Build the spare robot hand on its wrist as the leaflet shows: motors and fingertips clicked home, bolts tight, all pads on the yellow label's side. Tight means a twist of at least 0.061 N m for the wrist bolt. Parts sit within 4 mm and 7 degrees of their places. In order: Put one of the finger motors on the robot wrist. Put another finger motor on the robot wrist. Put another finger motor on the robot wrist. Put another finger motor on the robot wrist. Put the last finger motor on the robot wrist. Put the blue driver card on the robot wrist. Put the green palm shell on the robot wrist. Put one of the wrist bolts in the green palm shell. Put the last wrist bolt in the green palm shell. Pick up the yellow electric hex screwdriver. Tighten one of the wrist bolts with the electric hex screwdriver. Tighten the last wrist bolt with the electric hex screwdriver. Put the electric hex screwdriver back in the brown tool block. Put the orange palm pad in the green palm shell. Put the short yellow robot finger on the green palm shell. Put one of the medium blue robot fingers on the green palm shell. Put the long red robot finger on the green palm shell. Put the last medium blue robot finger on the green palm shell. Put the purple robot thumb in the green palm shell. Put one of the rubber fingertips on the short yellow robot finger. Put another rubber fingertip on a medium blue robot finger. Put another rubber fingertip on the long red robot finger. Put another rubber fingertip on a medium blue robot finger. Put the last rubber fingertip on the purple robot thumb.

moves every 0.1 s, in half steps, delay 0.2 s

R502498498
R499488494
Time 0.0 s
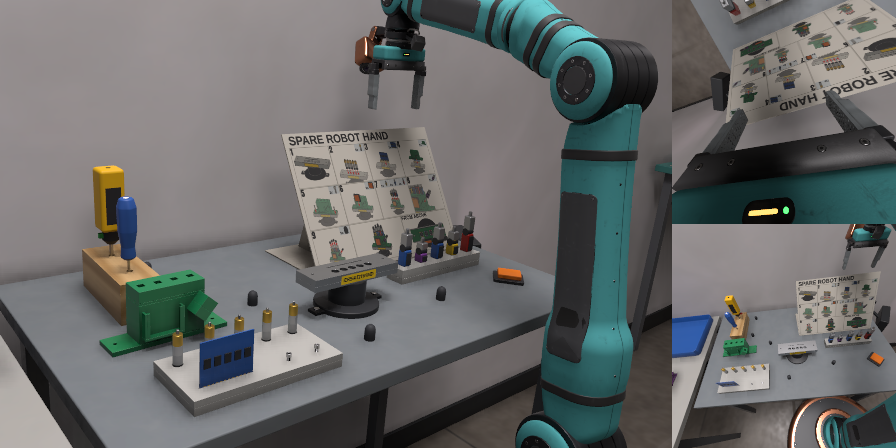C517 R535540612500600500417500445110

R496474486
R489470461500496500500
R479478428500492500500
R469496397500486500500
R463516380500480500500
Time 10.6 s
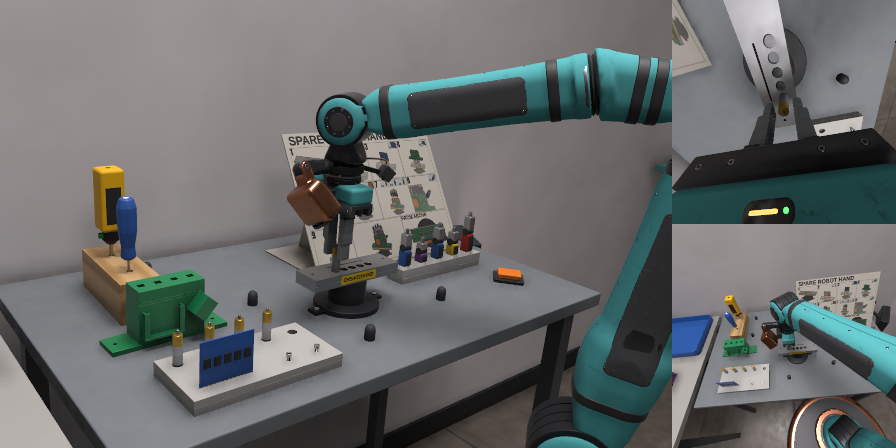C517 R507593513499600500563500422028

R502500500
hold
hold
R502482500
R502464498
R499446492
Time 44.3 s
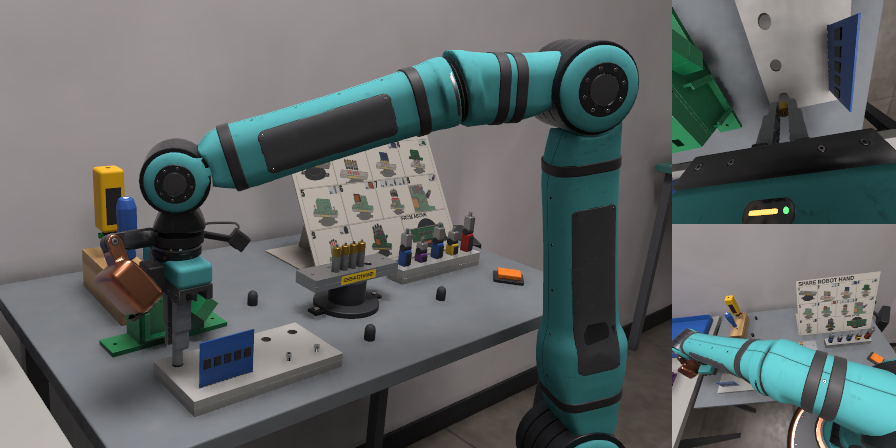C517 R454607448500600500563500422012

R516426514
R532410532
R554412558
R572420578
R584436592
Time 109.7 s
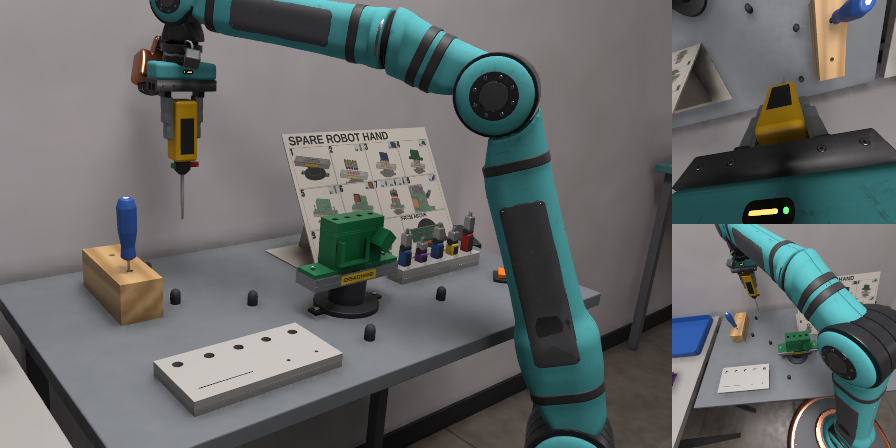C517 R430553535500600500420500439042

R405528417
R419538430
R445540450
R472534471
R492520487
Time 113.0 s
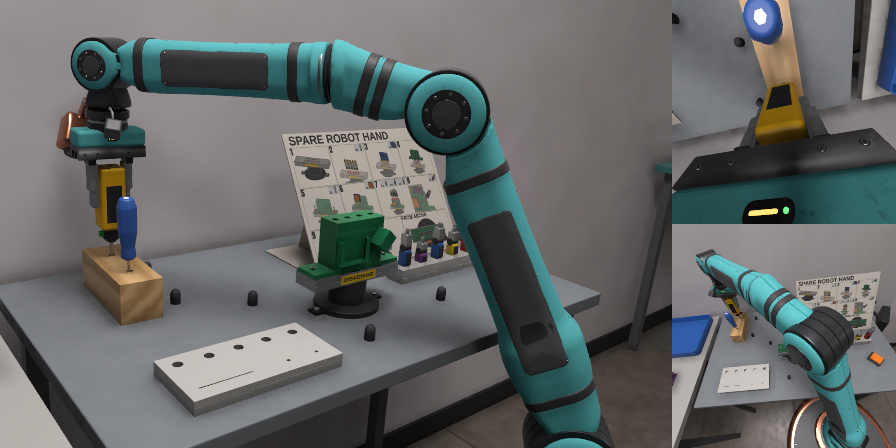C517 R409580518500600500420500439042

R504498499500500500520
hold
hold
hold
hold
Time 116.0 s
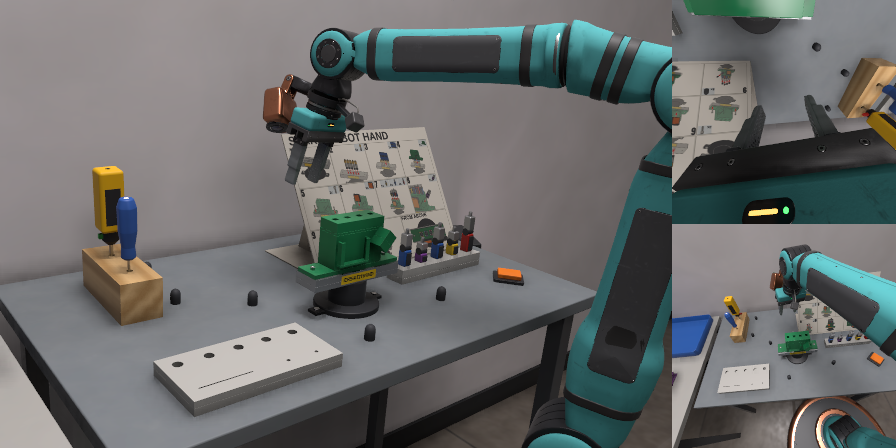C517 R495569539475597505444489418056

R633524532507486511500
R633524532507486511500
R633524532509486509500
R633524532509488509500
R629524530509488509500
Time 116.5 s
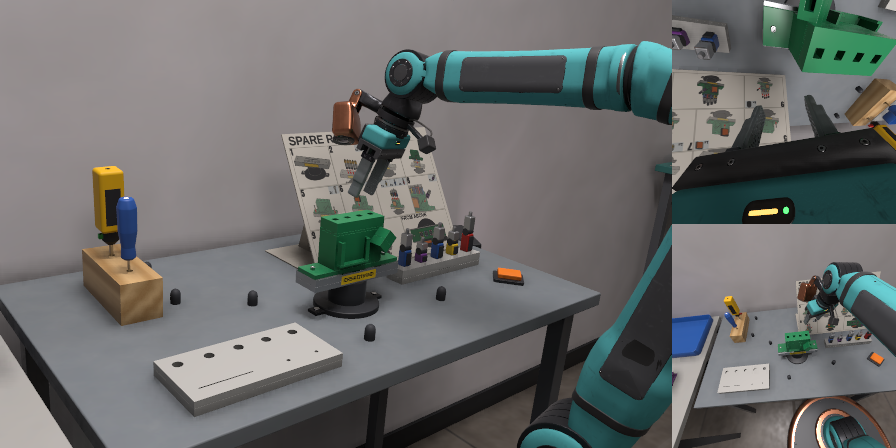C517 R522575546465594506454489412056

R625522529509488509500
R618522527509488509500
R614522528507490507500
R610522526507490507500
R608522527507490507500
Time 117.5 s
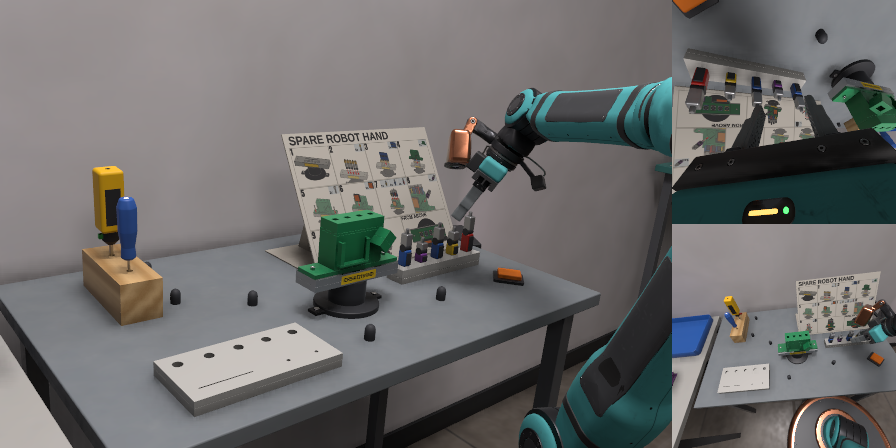C517 R571585558451587510470494405056

R610544528507490507500
R610556528509490507500
R608568527509492505500
R592578523506494503500
R571580517502496502500
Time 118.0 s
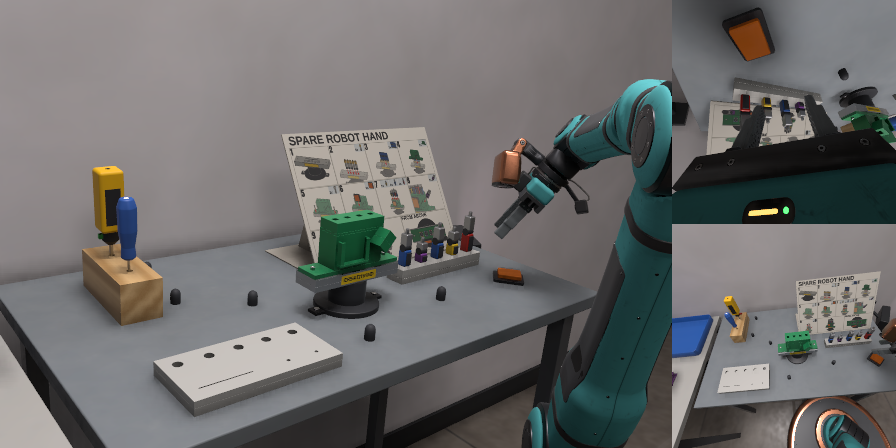C517 R593596564445582512478499403056

R542566511
R523548505500498500500
R508524501
hold
hold
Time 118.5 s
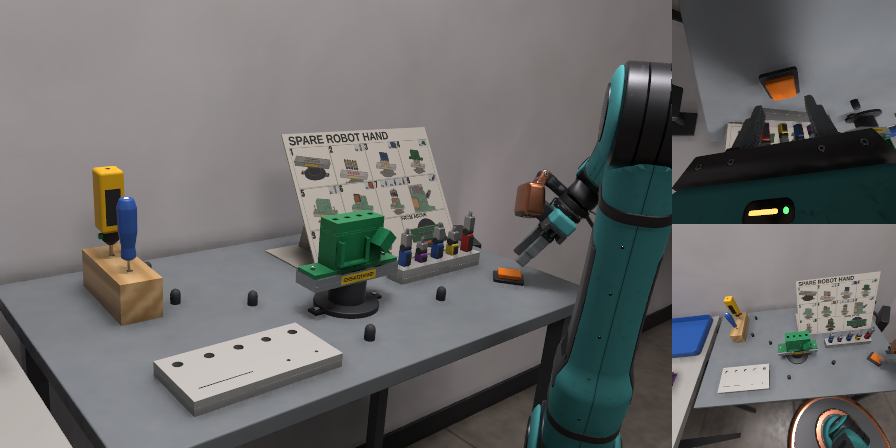C517 R602608566443581512480500402056

hold
hold
R502498498
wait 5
R500500498
R498500498
hold
hold
hold
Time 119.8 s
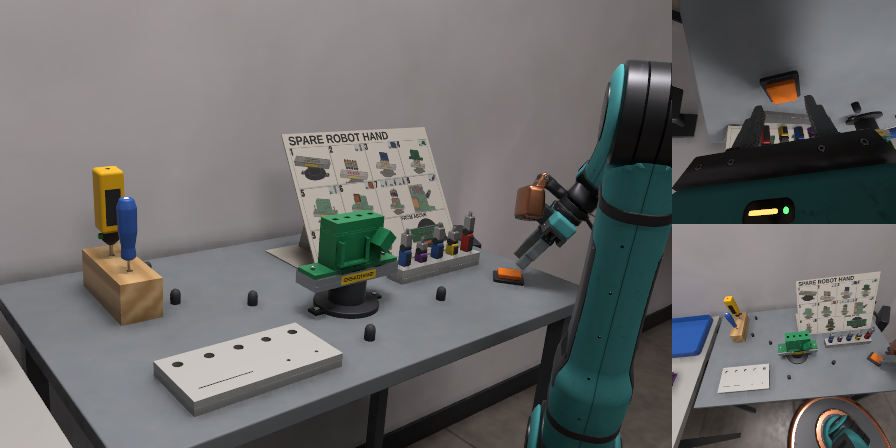C517 R602609566443582512480500402056

R502514498
R502530500
R502538500
R502534500
R500522498
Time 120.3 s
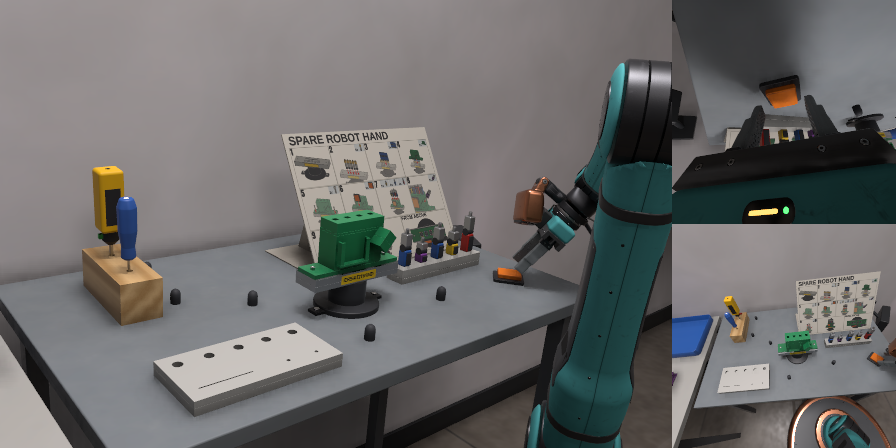C517 R602613566443582512480500402056

hold
hold
hold
R502498498500500500460
R502498498500500500460
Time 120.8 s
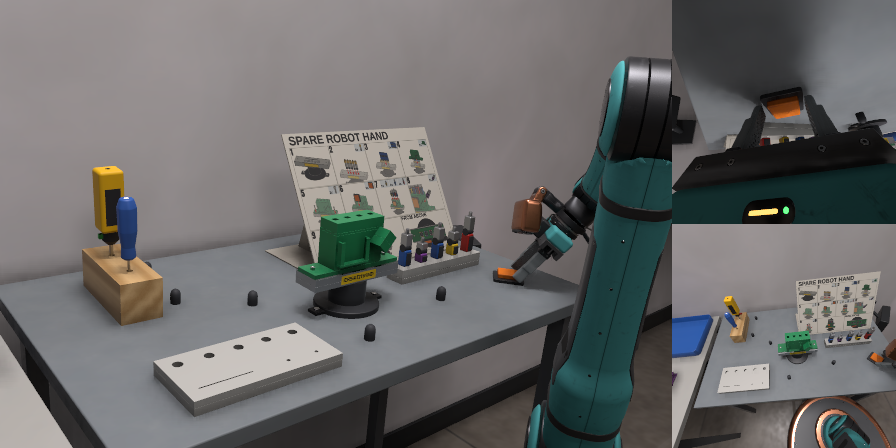C517 R602616566443582512480500402056

R502498498500500500460
R502498500500500500490
R502498500500500500490
R502498500500500500490
R500498498
hold
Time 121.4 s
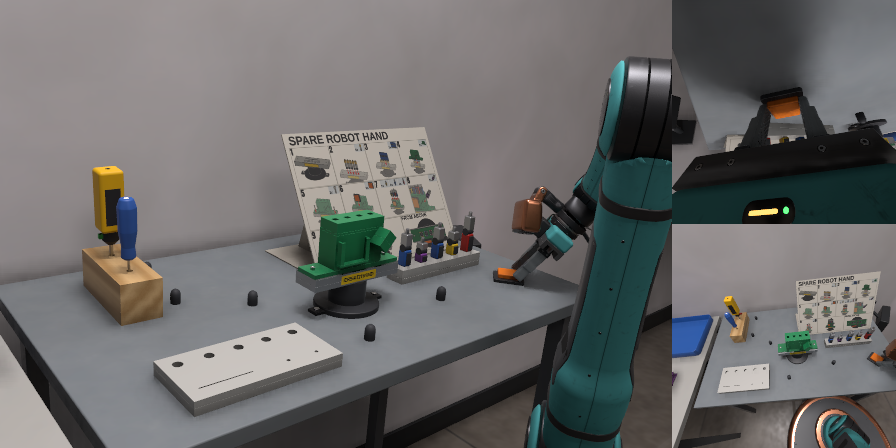C517 R602616566443582512480500402041

hold
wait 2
R499478496502498500500
R495456495506496499500
R482434486514488498500
R469426478524478497500
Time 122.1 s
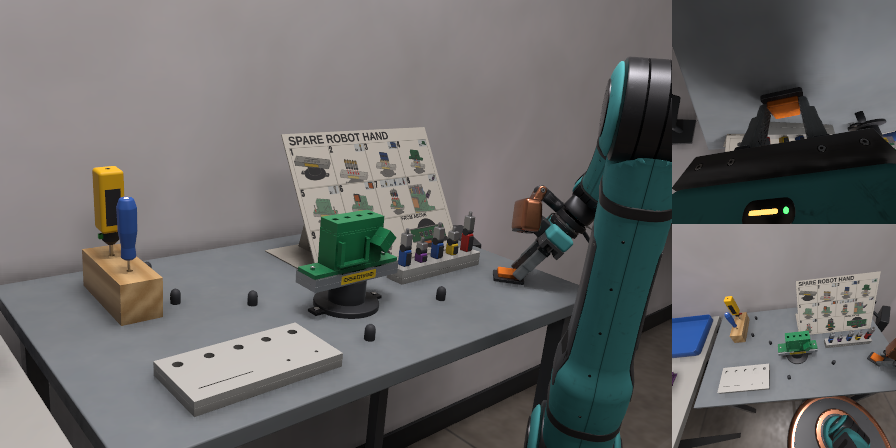C517 R602613566444582512481501402041

R460430473531472494500
R458438471533468494500
R456448469535468493500
R454454470535466493500
R454456468535468493500
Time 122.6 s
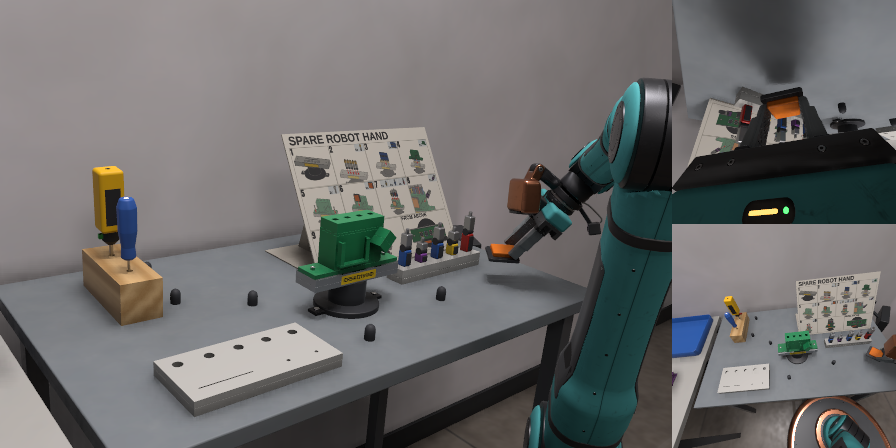C517 R594600561444581518500522402041

R452458468535468492500
R451460466535468492500
R449462466535468492500
R449464466535468490500
R449466464535468490500
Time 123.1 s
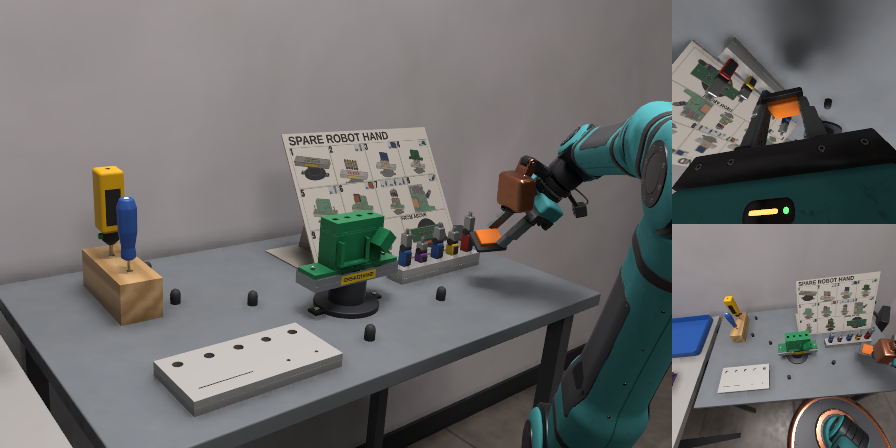C517 R584592554445579525524545414041

R449466464537468489500
R449468464537468489500
R449468464535468488500
R449468466534468486500
R447468466534470486500
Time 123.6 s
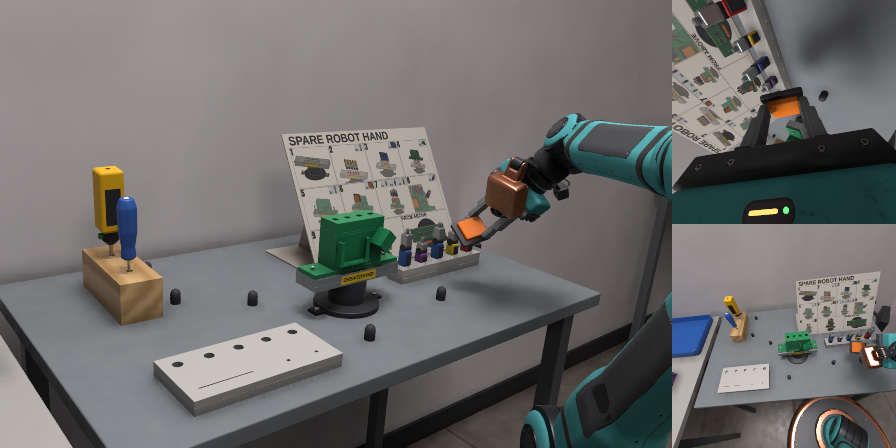C517 R573585547445577533547561437041

R447468466534470486500
R447470466534470486500
R449472466532470486500
R452474468530472486500
R454474470530474486500
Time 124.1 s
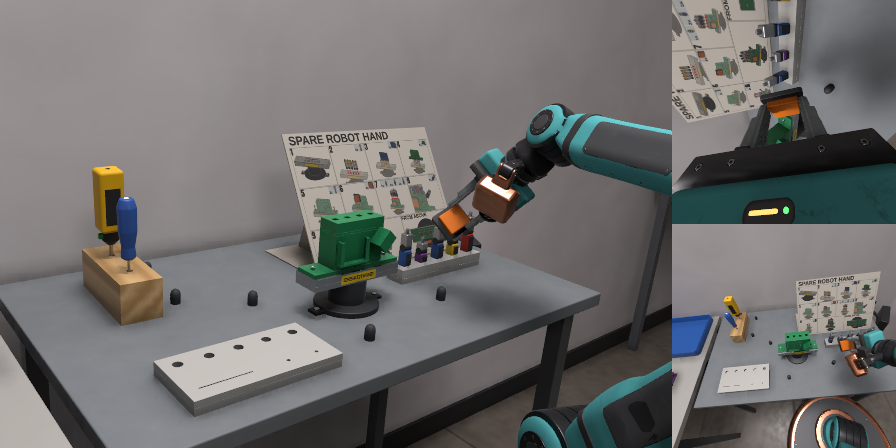C517 R562579540446574540565567465041

R454474472530476486500
R454474472529476486500
R454476472527476487500
R454476472526476485500
R454478472528476484500
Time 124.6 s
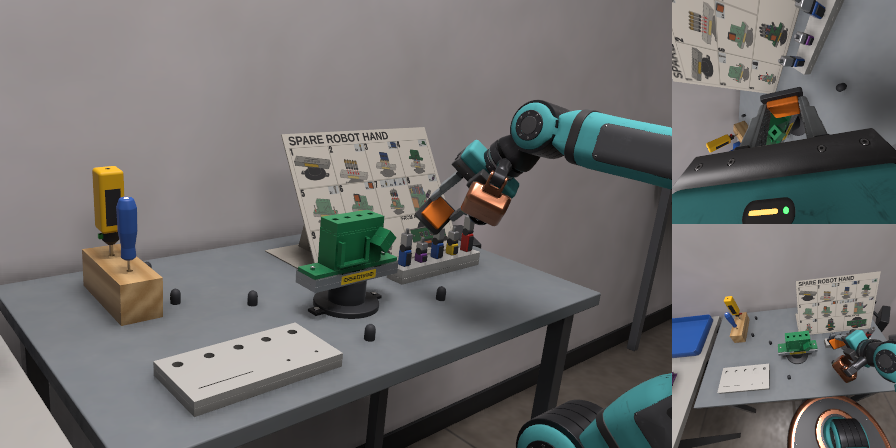C517 R552574533446570546577564492041

R452478472528476484500
R452480470528476484500
R452480468528476482500
R450480468528476482500
R447480466530476480500
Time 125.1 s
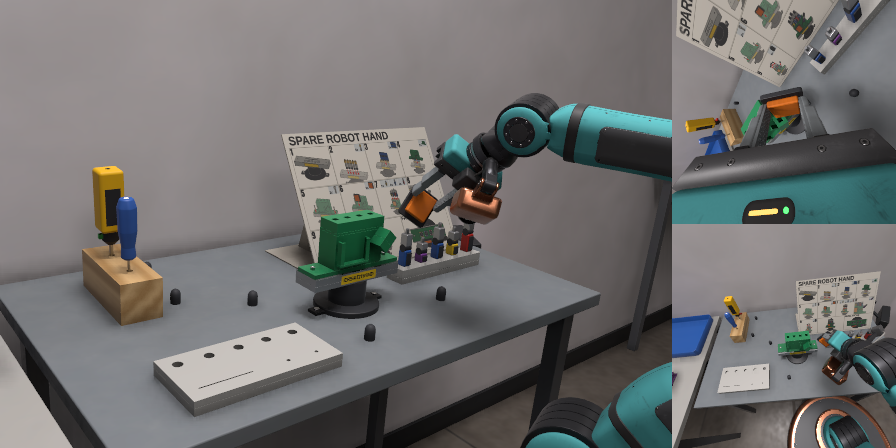C517 R543570527446567551583553518041

R445480465532476480500
R443482463533476478500
R441484461533474478500
R438488459533474476500
R438494459533476476500
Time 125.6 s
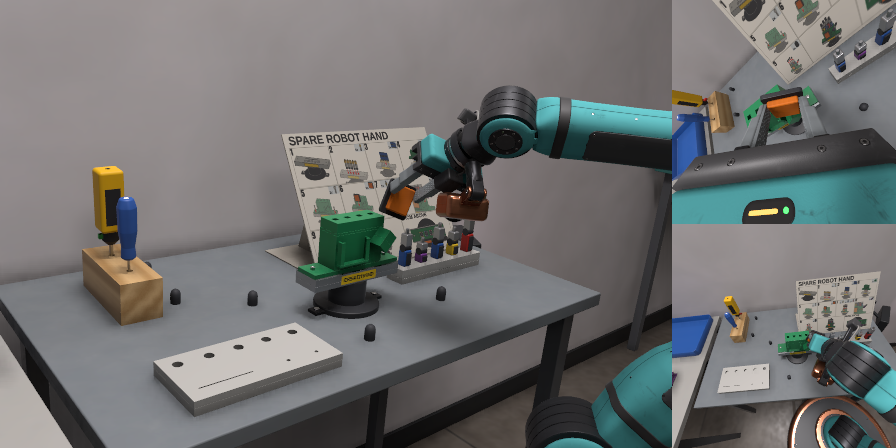C517 R532566520447563557584533543041

R438500459533476474500
R441514461531478476500
R445532463528482478500
R458542471518488486500
R473542481511492493500
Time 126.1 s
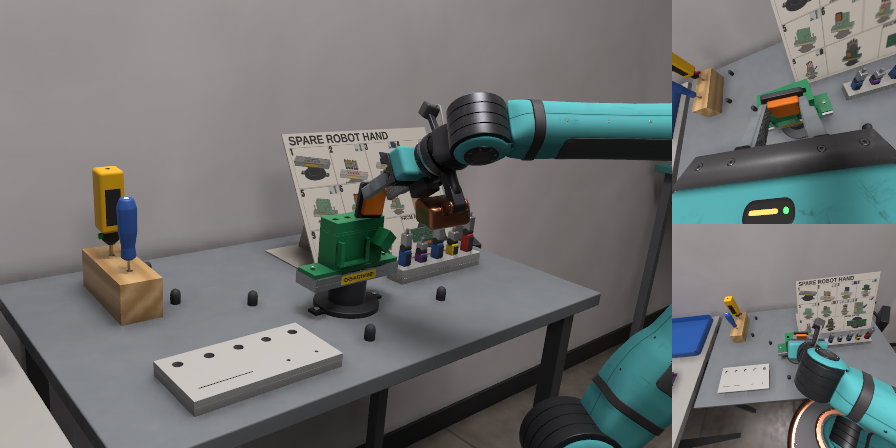C517 R520567512448558562579506561041

R489528489
R498514496
hold
hold
hold
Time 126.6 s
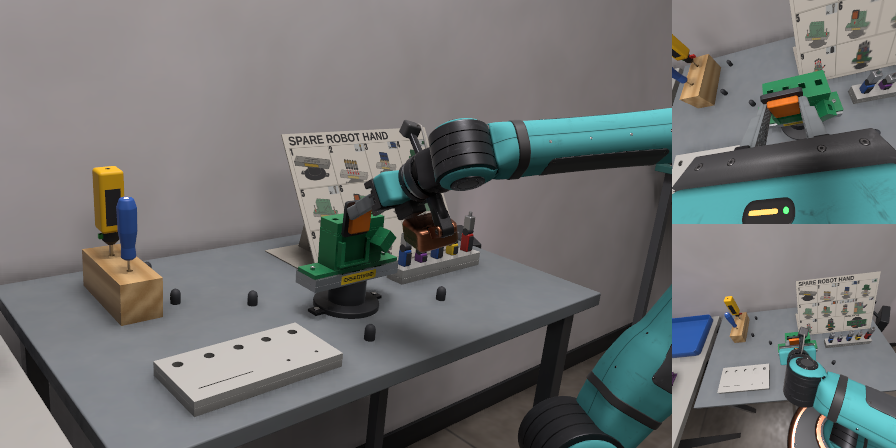C517 R516573510448557563577500564041

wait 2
R498500498498500498500
R498500500496500497500
R496500502496500497500
R496500502496500497500
hold
R498500500
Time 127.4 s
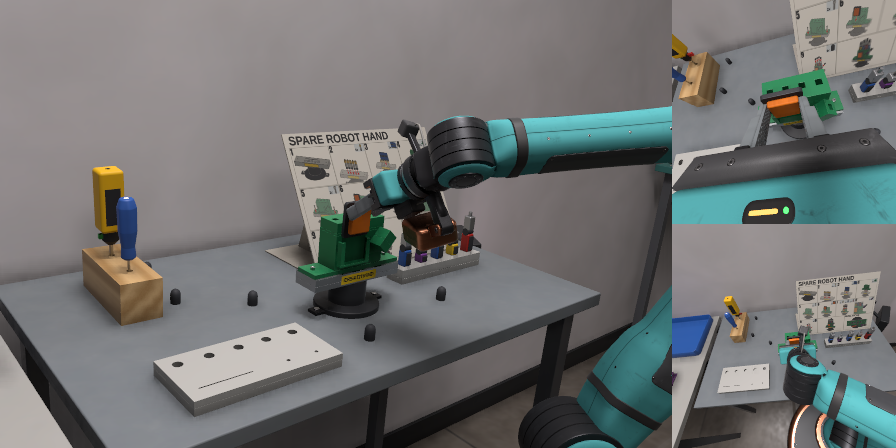C517 R516573510449559562577500564041

R500502500
R500504500
R500508498
R498514498
R498522498
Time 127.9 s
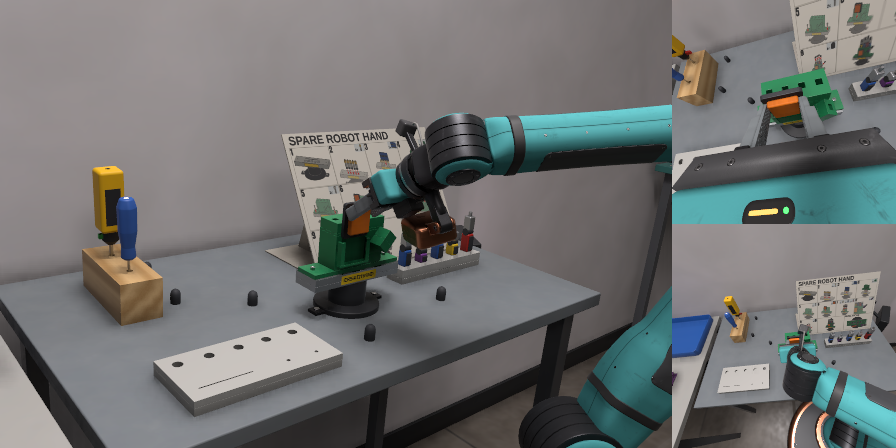C517 R516574511449560561577500564041

R498530498
R500536500
R500540500
R500536500
R498530498
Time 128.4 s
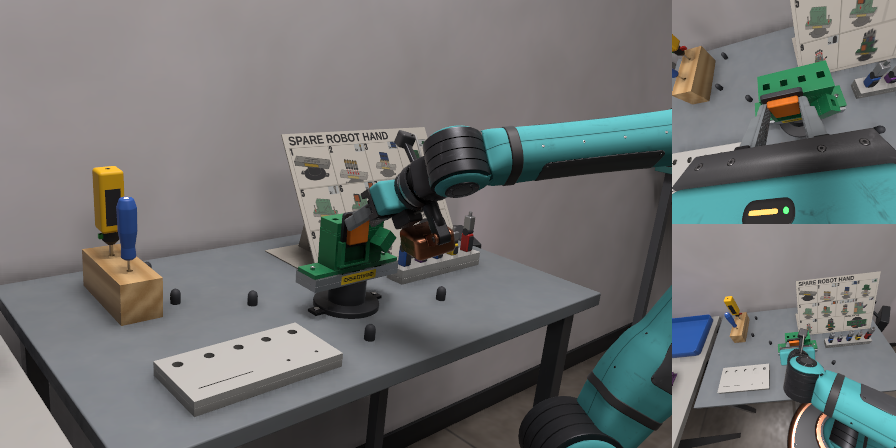C517 R516580511449560561577500564041

R498520498
R498512498
hold
R500502500
R500500500
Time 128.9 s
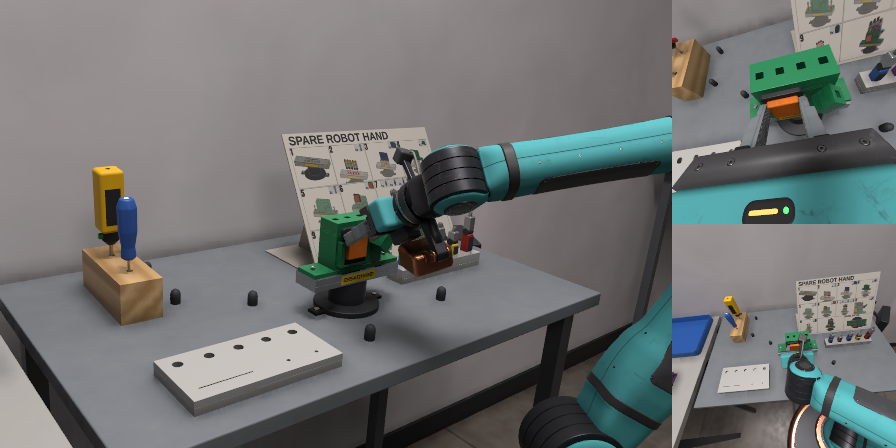C517 R516585510449560561577500564041

hold
hold
R500500500500500500510
R500500500500500500508
hold
hold
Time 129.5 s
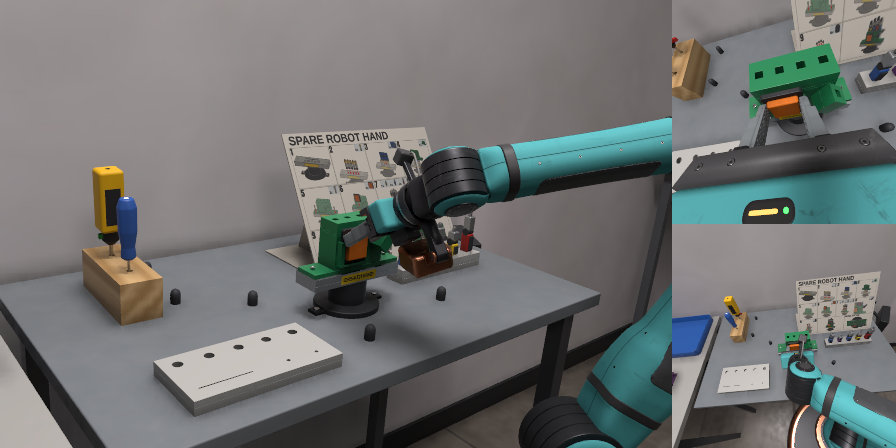C517 R516585511449560561577500564049

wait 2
R508486487
R519472475498502500500
R524446467492506501500
R525430473484510504500
R525430493476516505500
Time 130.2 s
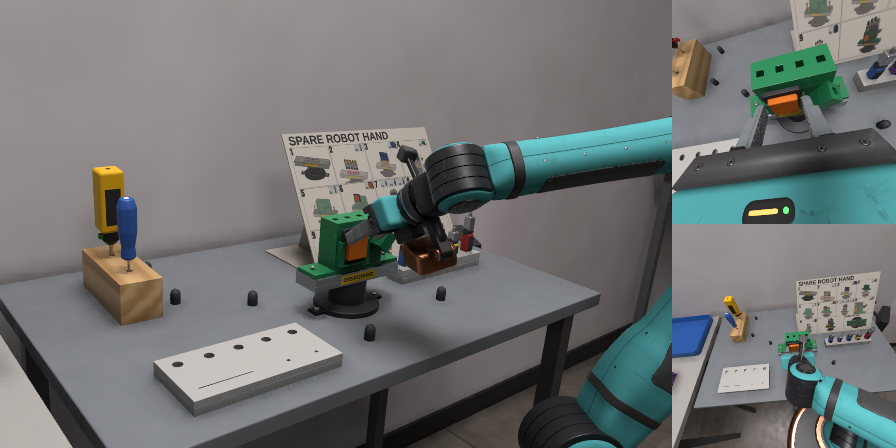C517 R518581508449561561578501563049

R528444517470520506500
R534466542469524506500
R539484556467526506500
R542498563467528506500
R542508563469528506500
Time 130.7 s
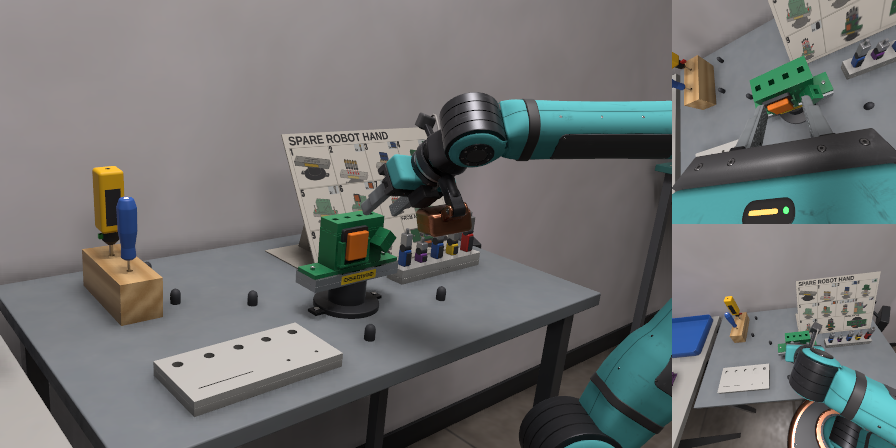C517 R525571512455571554585516549049

R540512563469528506500
R542512563470530504500
R543512565470530504500
R545514565470532502500
R545516567470534502483
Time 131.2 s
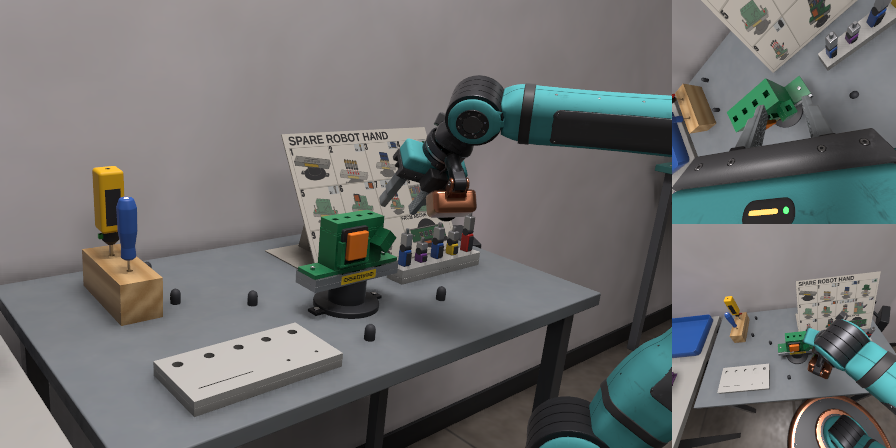C517 R534573526462581545592529525049

R545516569470534500500
R547516571469536498500
R547514571471536498500
R547516571471538496500
R547516571473538495500
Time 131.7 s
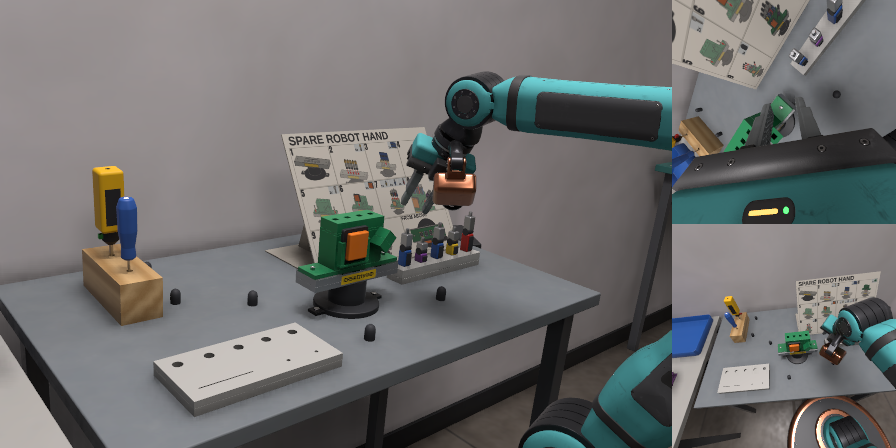C517 R543577540471590533595532495032

R547516573473540495500
R549514570473540493500
R549514570475540491500
R549514570475540491500
R549516570477540491500
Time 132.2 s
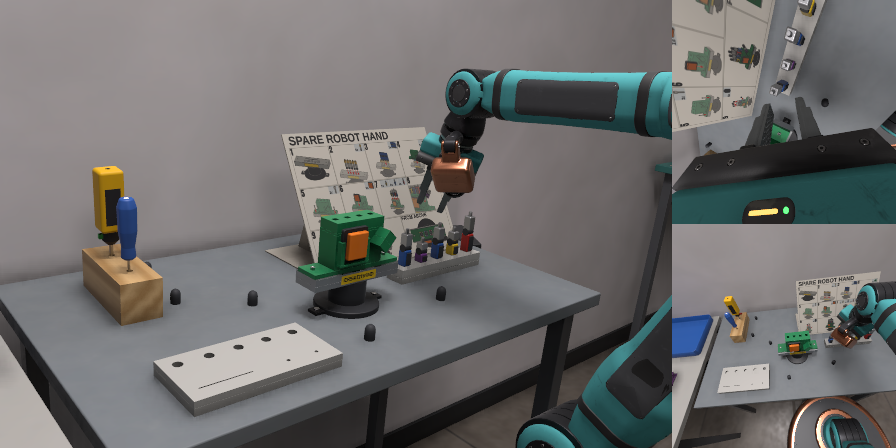C517 R553580555482596521590525464032

R549518570476540489500
R549520568478540487500
R549524568478540487500
R547530567480538486500
R544540561484534488500
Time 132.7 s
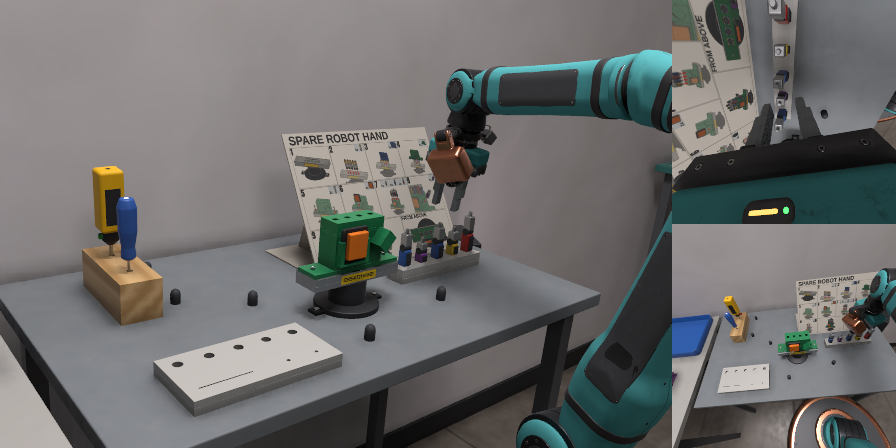C517 R563584570493599508576510436032

R537546550489526489500
R524542533493516493500
R514532518
R507516505500504498500
R502506500
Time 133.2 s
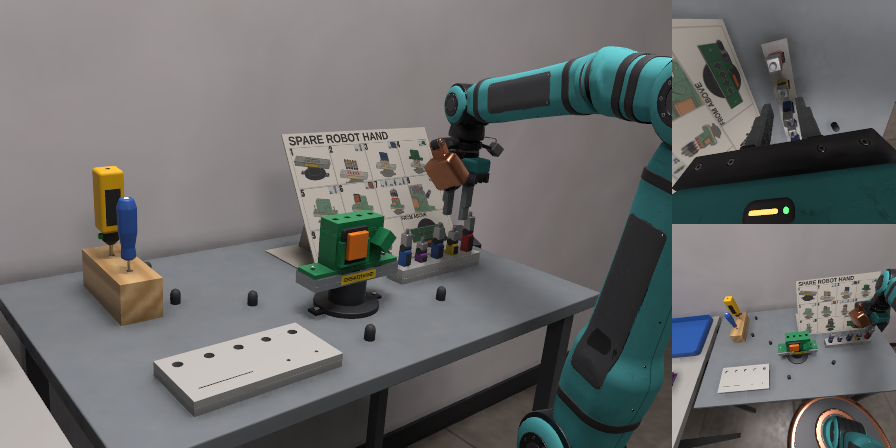C517 R570592580500600499564500423032

hold
hold
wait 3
R502510498
R502522500
R502538500
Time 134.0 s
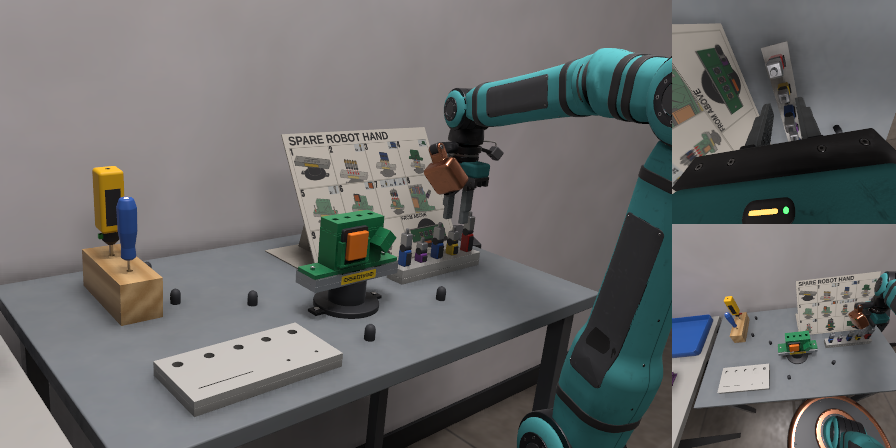C517 R570593580500600500563500423032

R500546500
R500542498
R500530498
R502516498
hold
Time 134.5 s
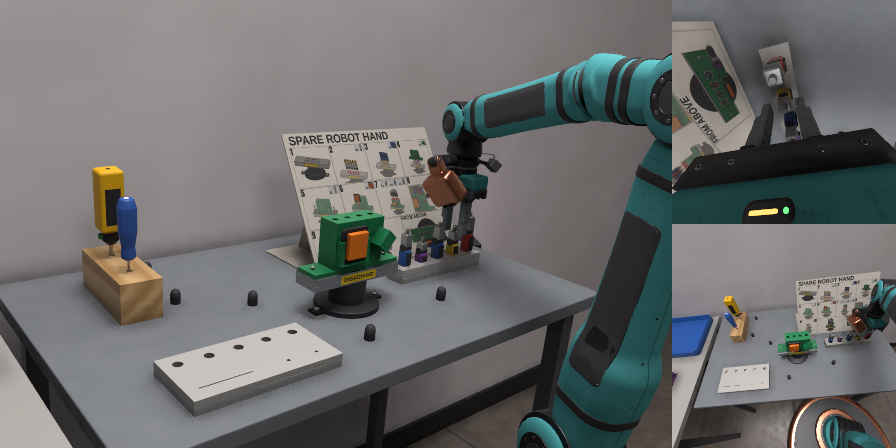C517 R570602580500600499563500423032

hold
R500498498
R500498498500500500468
hold
hold
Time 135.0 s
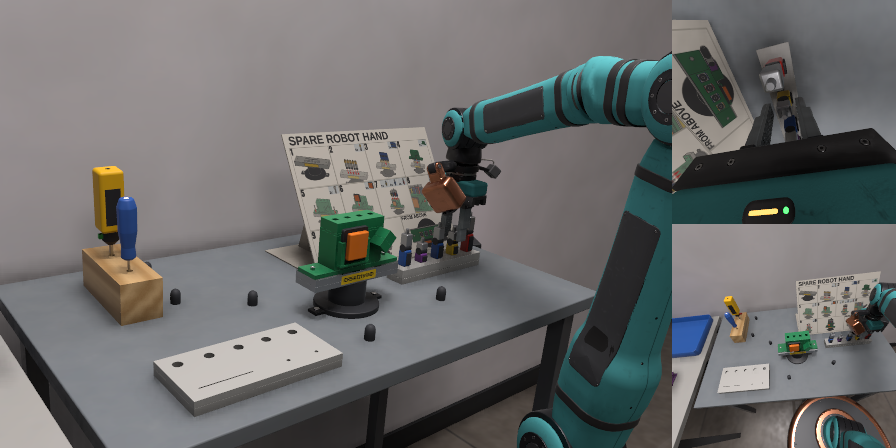C517 R570603580500600500563500423025

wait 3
R502478498
R500456498
R497420494
R490394487
R477380475
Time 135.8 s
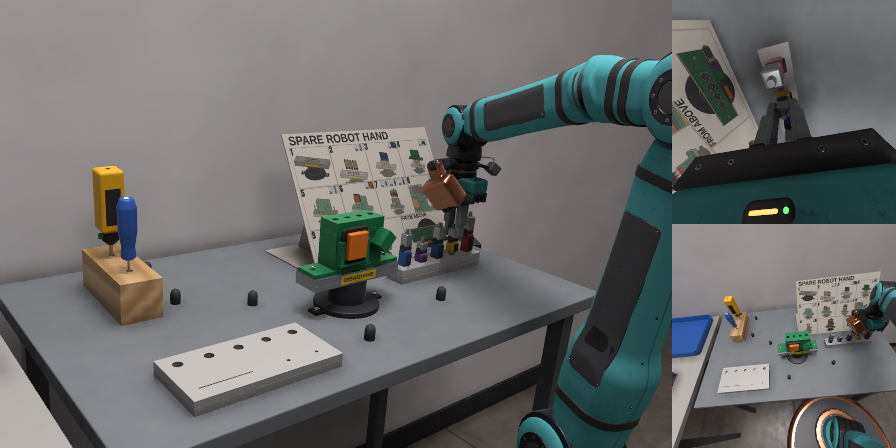C517 R570599580500600500563500423017

R462382458
R446396442
R432410428
R421426419
R417438414
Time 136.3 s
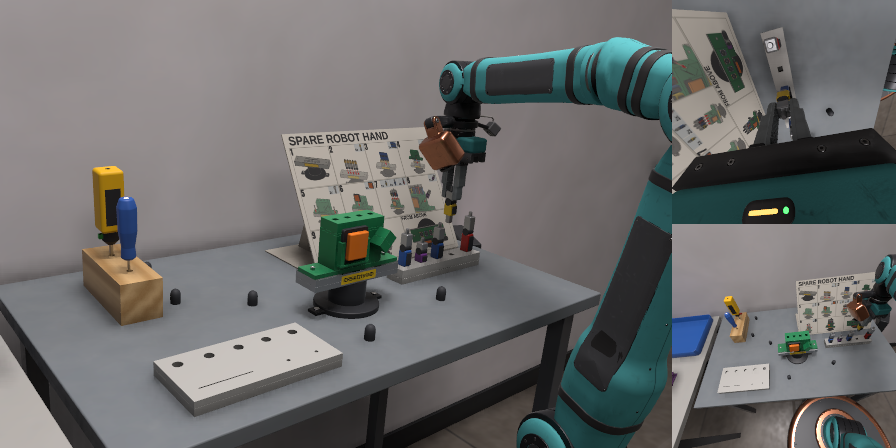C517 R563576573500600500563500423017

R412450408
R409458405
R407466403
R407472403
R407476403
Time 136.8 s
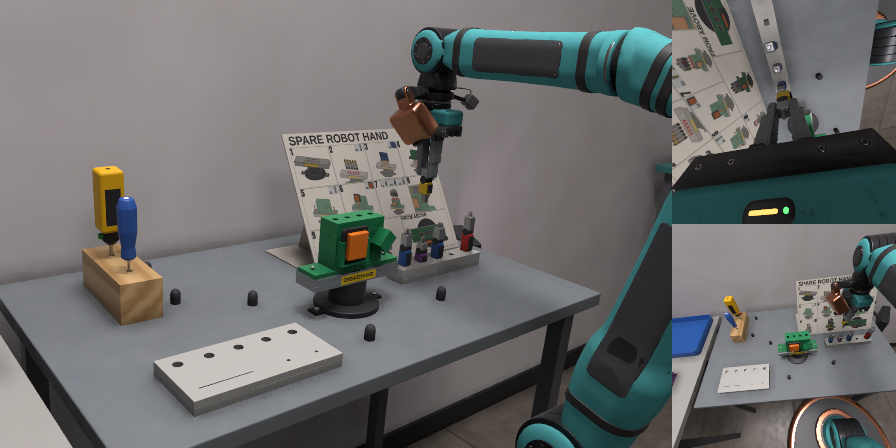C517 R545564555501600500563500423017

R407478403
R405478401
R405480401
R405484401
R407492403
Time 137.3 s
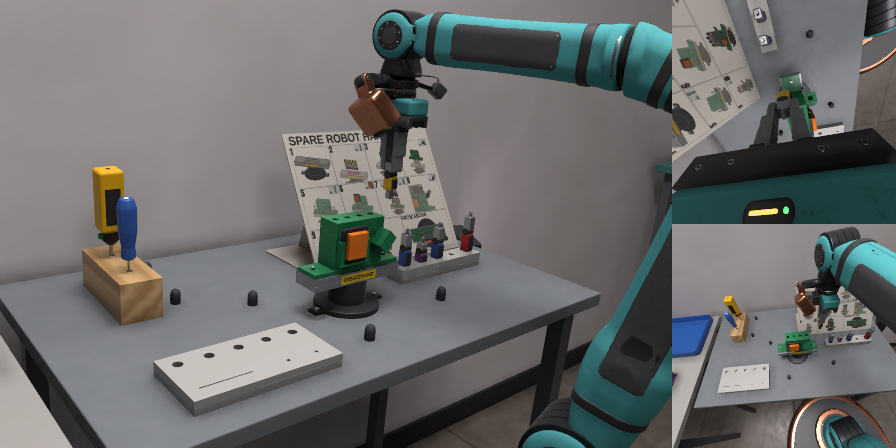C517 R525559535501600500563500423017

R414506410
R426520423
R451530446
R474530469
R490522487500500502500
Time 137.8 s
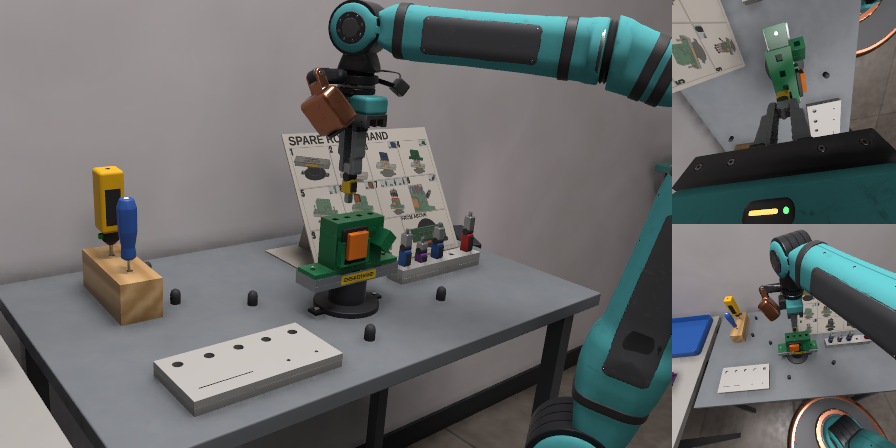C517 R507560517501600500563500423017

hold
hold
hold
hold
hold
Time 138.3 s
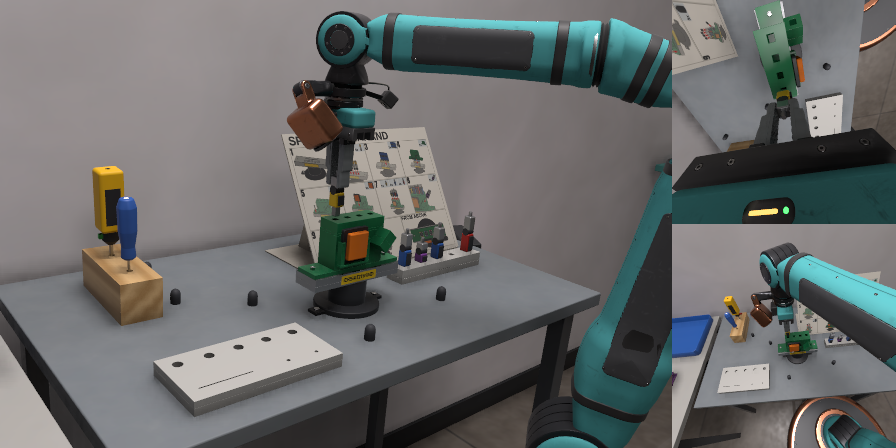C517 R505563514500600500563500423017

hold
R502500498
R502502498498500502500
R502504500
R502506500
R502510500
R502516498
R502518498
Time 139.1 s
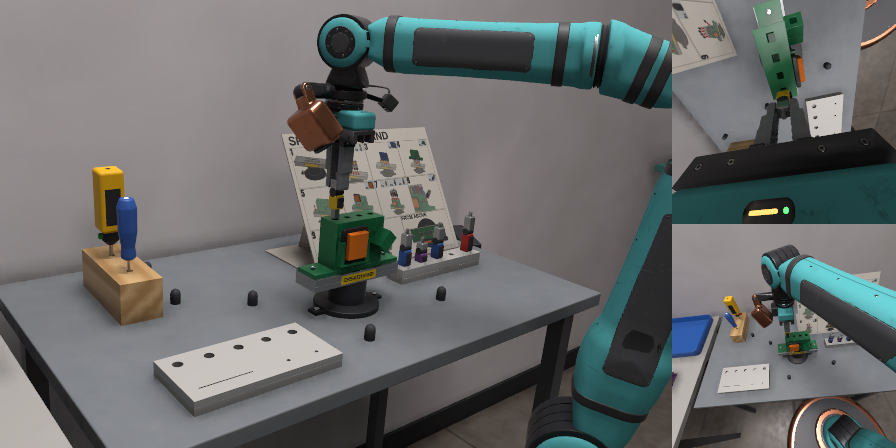C517 R505565514499600499563500423017

R502520498
R502518498
R500516498
hold
hold
